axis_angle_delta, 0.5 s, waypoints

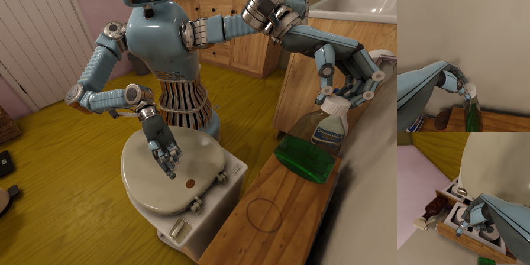R 674 213 161, 67 69 27, 19 20 -96, 16, tips 17 61 127, 16 117 128, 6 70 81, -9 63 71, -21 61 63. L 573 557 345, 58 1 -82, -7 -100 -6, 31, tips 17 -66 127, 25 -116 128, 7 -111 128, -11 -106 122, -27 -109 106. Camera 927 392 550, -70 -24 -68, -26 96 -7

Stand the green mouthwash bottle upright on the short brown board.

right position: 0.0 -0.1 -0.1; gripper: 1.5; thumb: -0.1 0.0 0.0; index: 0.0 0.0 0.0; middle: 0.0 -0.1 0.1; ring: 0.0 0.0 0.0; little: 0.1 -0.1 -0.1
left position: 10.1 -4.5 -0.1; rotation: 0.00 -0.02 -1.00 12.2; gripper: 1.6; thumb: 0.3 -1.7 -0.3; index: -0.2 2.0 -0.5; middle: 0.0 0.7 -0.1; ring: 0.0 0.0 0.0; little: 0.0 0.0 0.0
